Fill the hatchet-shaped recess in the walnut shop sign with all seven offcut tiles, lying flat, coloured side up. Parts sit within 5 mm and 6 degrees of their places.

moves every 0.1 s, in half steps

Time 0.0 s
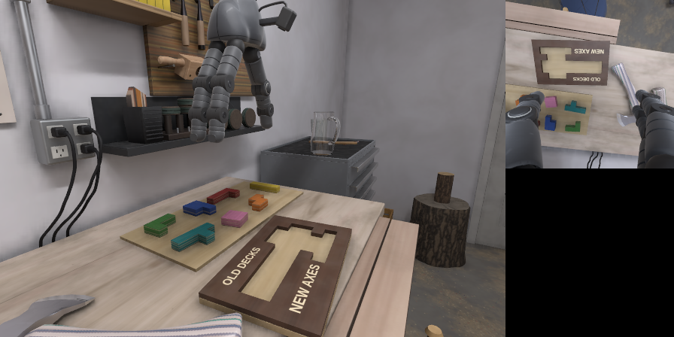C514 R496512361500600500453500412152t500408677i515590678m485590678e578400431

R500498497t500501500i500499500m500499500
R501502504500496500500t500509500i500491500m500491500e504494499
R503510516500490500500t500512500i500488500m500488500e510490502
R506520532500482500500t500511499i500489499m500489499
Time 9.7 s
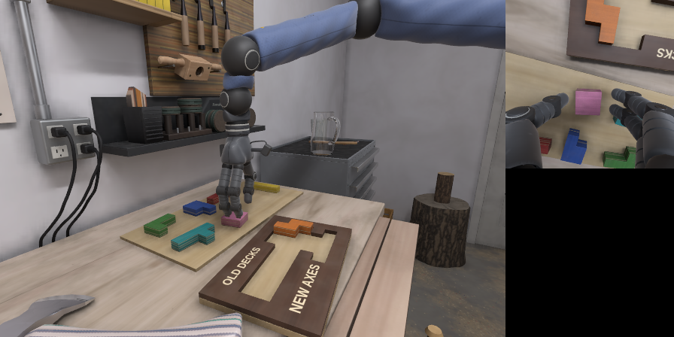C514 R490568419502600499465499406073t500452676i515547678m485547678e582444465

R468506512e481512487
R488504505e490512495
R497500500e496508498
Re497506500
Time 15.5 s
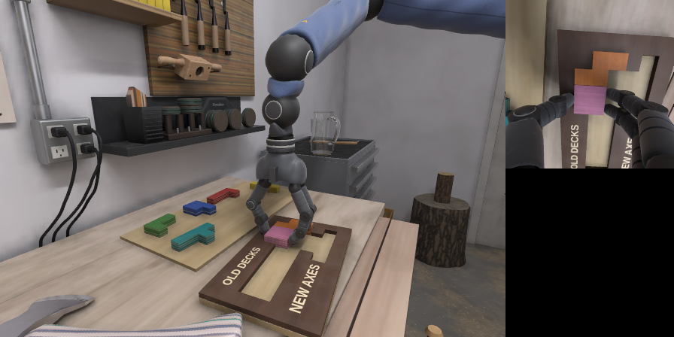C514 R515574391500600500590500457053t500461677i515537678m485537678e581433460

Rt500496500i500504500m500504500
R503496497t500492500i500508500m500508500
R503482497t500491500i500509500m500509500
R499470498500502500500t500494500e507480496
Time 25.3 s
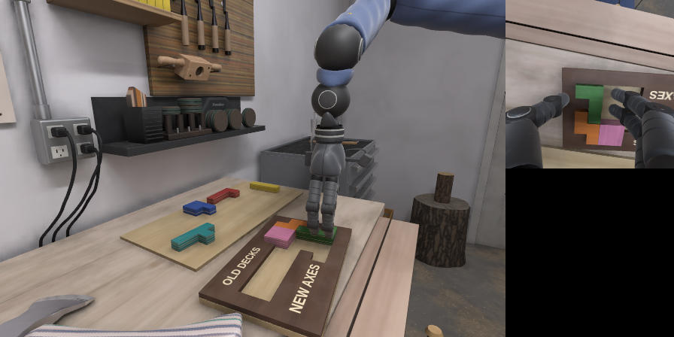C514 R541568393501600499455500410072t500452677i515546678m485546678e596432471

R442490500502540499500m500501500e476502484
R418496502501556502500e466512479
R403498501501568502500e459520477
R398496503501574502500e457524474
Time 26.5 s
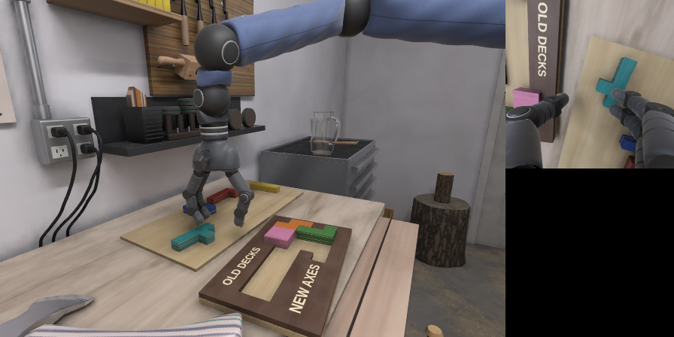C514 R478568396502600499409502540072t500452677i515547678m485547678e566447449

R445508500501540502500
R467508499503524503500
R486502499e491506489
hold
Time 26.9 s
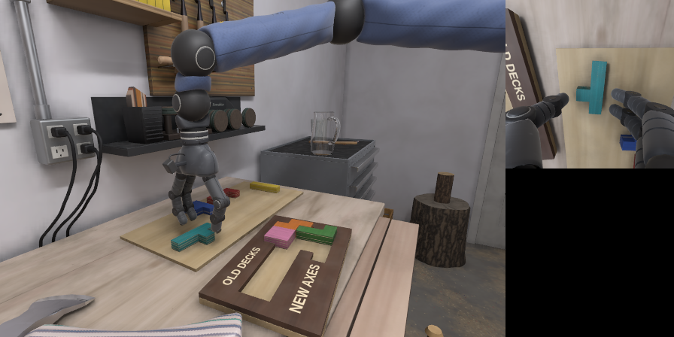C514 R469570397501600500419501559072t500452677i515547678m485547678e562451445

R502498496500500503500
hold
R500498497500500500500
hold
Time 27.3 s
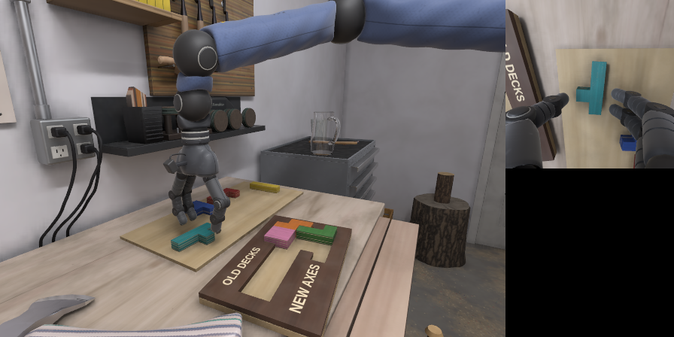C514 R469570397500600499419500559072t500452677i515547678m485547678e562451445

R500500497t500504500i500496500m500496500
R502512499t500505500i500495500m500495500
R503526497501500502500t500505500i500495500m500495500
R503528497t500505500i500495500m500495500
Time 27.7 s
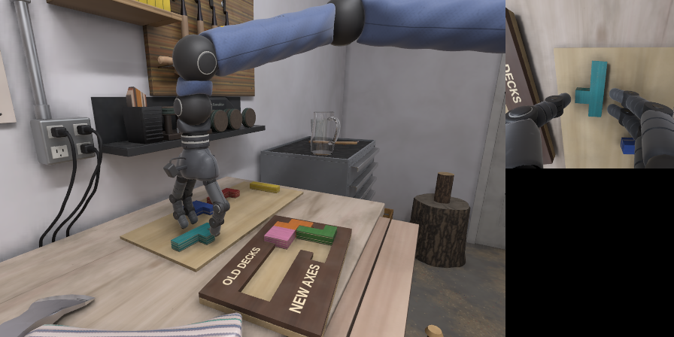C514 R469573397500600500419500559064t500456677i515543678m485543678e561453445

R502518499t500505500i500495500m500495500
Rt500505500i500495500m500495500
Rt500505500i500494500m500495500
R502498496t500505500i500494500m500495500
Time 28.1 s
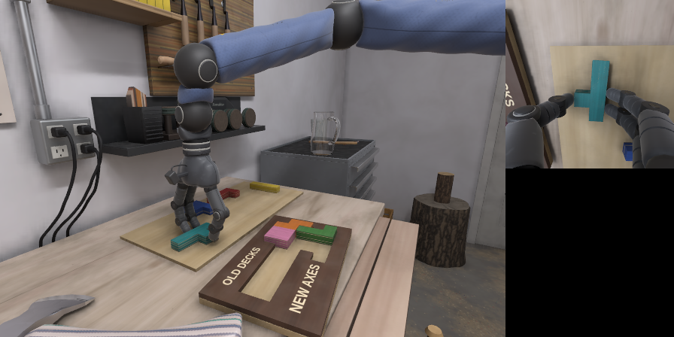C514 R470575397500600500419500559054t500461677i515537679m485537678e561454446

Rt500501500i500499500m500499500
R500498497t500506499i500496499m500496499
Rt500512497i500491498m500492498
Rt500516496i500488497m500488498
Rm500489498
Rt500516496i500487497m500488497
R502494499
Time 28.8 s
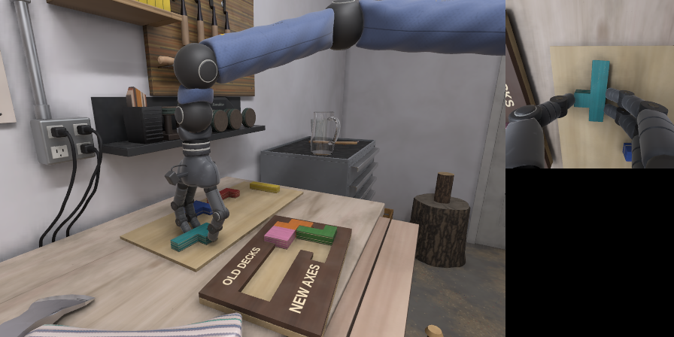C514 R470576397500600500419500559050t500463677i515536678m485536678e561454445

R502486499
R502474496500498500500
R508464494500486500500e502476496
R515458493500472500500e506466498
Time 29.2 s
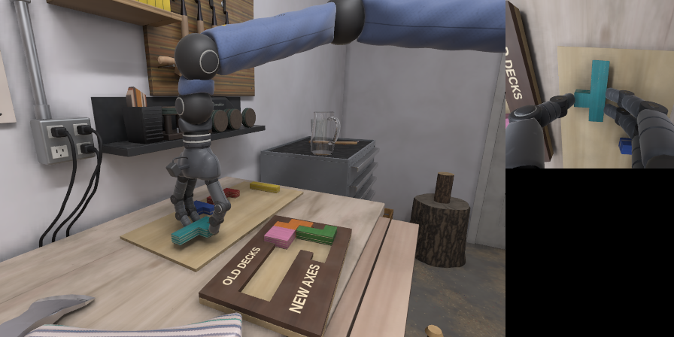C514 R470570397500600500415500553050t500463677i515535678m485535678e562451446

R524460488501454502500e511462501
R534470484500436500500e513464502
R540482482502424499500e511466501
R541492481502416499500e511468501
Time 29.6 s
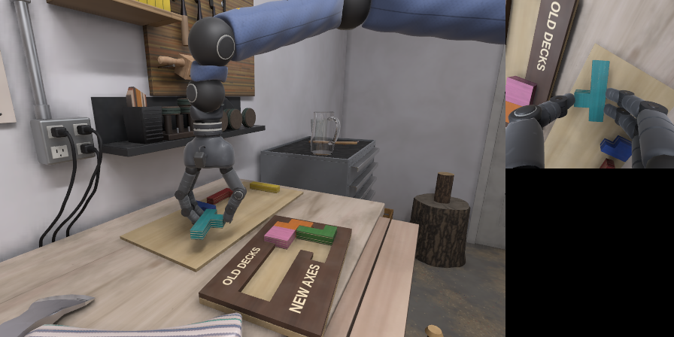C514 R478565394499600501400499505050t500463677i515535678m485535678e566442447

R543498479500414500500e511472501
R543498479500416500500e511472501
R544498481499416498500e512468498
R543496482500416497500
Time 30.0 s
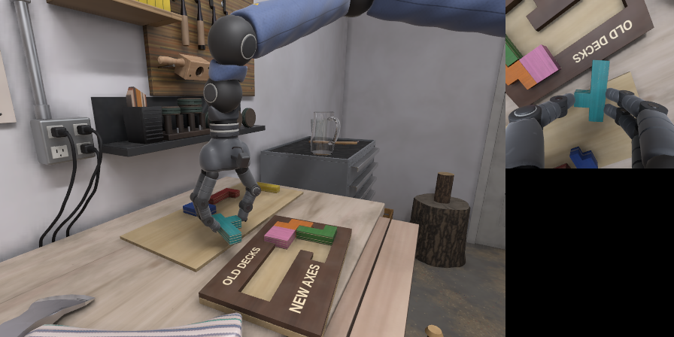C514 R487565390500600500417500444050t500463677i515535678m485535678e569434447

R544496481502414499500
R543496479500414500500
R543498482499416498500e510470494
R541498481499416498500e509466489
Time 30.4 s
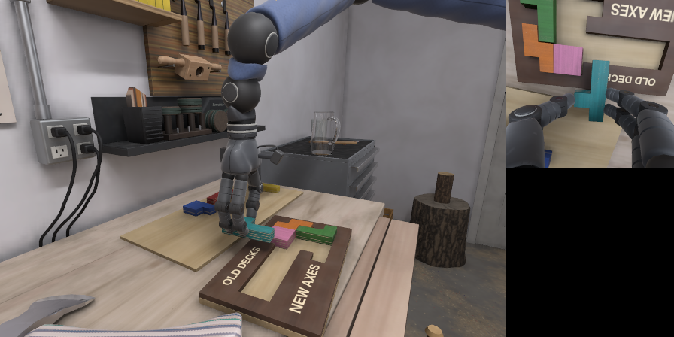C514 R496565386500600500468500405050t500463677i515535678m485535678e572426446

R543496479500414500500e509466489
R544496478500414500500e508470491
R544498481500416497500e507474489
R543498479499416498500e508476491
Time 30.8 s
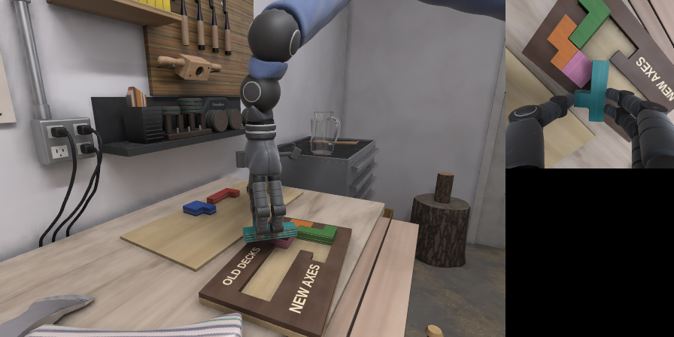C514 R506565382500600501532500405050t500463677i515535678m485535678e574419443

R541498481500416500500e508472488
R541496481500416500500e507490502
R538502480499424498500e504514517
R534506484499434498500e503512513
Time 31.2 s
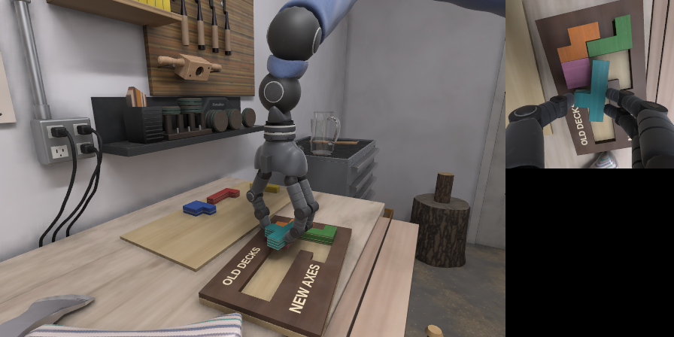C514 R514566379500600500580500440050t500463677i515535678m485535678e576416443

R522508489500454500500e500502500
R513506491500472500500
R508500494
hold
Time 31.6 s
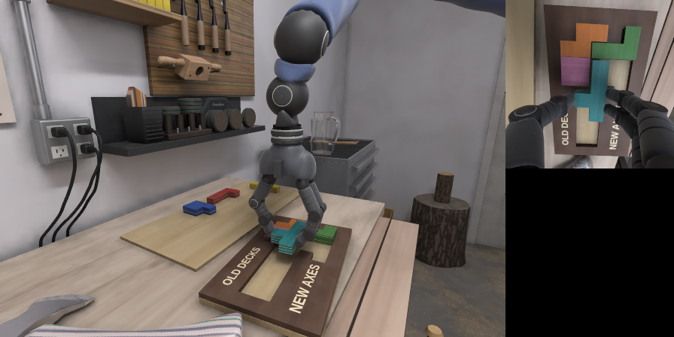C514 R517567378500600500590500455050t500463677i515535678m485535678e576415443

R502498499502500499500
hold
hold
hold
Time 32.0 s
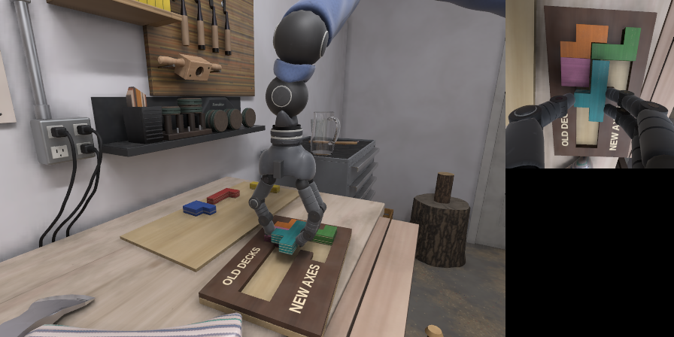C514 R517567378501600501590499456050t500463677i515535678m485535678e575415442

R502500499503498500500
R502506499
R500510497
R499510498
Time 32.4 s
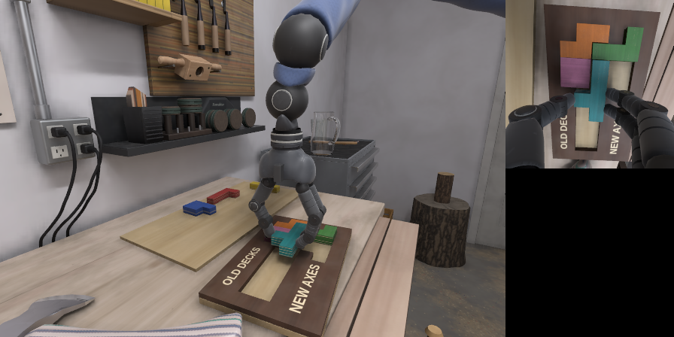C514 R517569378501600502590500456050t500463677i515535678m485535678e574416442

R500508500
R502506499
R502504499
R500506497
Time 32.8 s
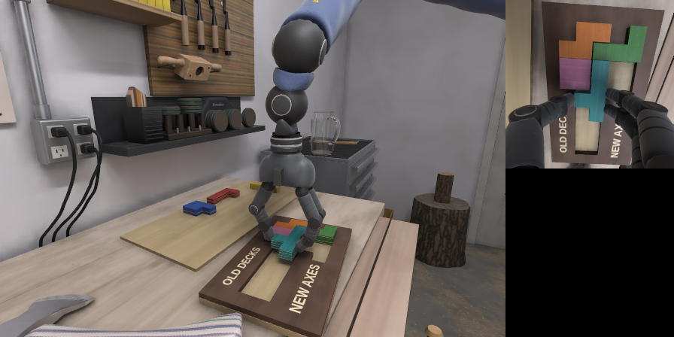C514 R517571378501600502590500456050t500463677i515535678m485535678e574417442

R500508497
R502506499500498500500
R502504499500496500500
R502500499
